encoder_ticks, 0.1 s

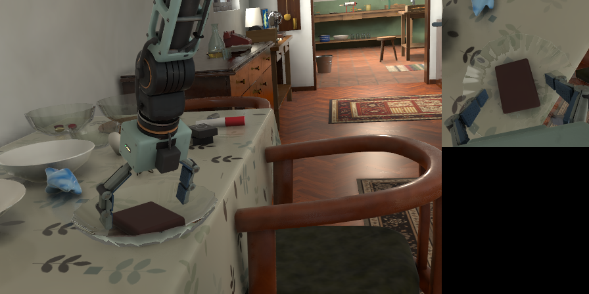R joints 36 66 -28 89 -132 -10 -3, 337 -563 31, 2 -44 -90, -100 -5 0, 138. Torso joints 427. Camera 677 247 361, -51 -82 -25, -83 55 -9
2455,2801,1728,3065,547,1930,2016,138,427

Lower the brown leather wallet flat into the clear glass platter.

2461,2796,1737,3066,516,1934,2041,138,427
